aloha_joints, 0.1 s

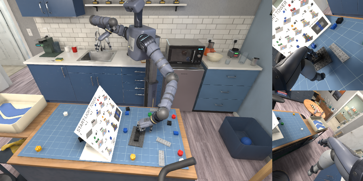R joints 112 16 -79 126 82 -104 107, 374 11 446, 0 0 -100, 100 0 0, 96, tips 15 -12 123, 21 106 124, 4 106 125, -13 107 122, -28 104 102. L joints -24 51 34 64 95 -74 -88, 297 628 51, 1 -1 -100, -80 60 -2, 45, tips 15 -6 124, 15 -87 125, 6 -44 74, -10 -40 66, -22 -39 60. Torso joints 903. Base. Camera 598 1170 819, -33 -75 -57, -91 41 -1
[-0.417, 0.896, 0.592, 1.116, 1.665, -1.293, -1.538, 0.47, 0.015, -0.006, 0.124, 0.015, -0.087, 0.125, 0.006, -0.044, 0.074, -0.010, -0.040, 0.066, -0.022, -0.039, 0.060, 1.954, 0.285, -1.379, 2.197, 1.430, -1.809, 1.871, 1.00, 0.015, -0.012, 0.123, 0.021, 0.106, 0.124, 0.004, 0.106, 0.125, -0.013, 0.107, 0.122, -0.028, 0.104, 0.102, 0.903, 0.000, 0.000, 0.000]

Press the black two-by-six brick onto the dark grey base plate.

[-0.413, 0.935, 0.576, 1.109, 1.674, -1.295, -1.515, 0.46, 0.015, -0.005, 0.124, 0.015, -0.086, 0.126, 0.006, -0.044, 0.074, -0.010, -0.040, 0.066, -0.021, -0.039, 0.060, 1.952, 0.284, -1.382, 2.197, 1.427, -1.807, 1.871, 1.00, 0.015, -0.012, 0.123, 0.021, 0.106, 0.124, 0.004, 0.106, 0.125, -0.013, 0.107, 0.122, -0.028, 0.104, 0.102, 0.905, 0.000, 0.000, 0.001]
